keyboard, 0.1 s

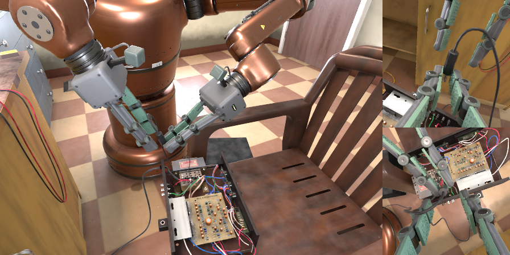R -96 301 388, 40 91 11, 11 7 -99, 45. L -49 331 402, -77 50 -40, -45 2 89, 14. Camera 1006, -1 59 81, 100 1 0

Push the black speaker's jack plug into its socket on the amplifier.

R> d3 x1 L> x14
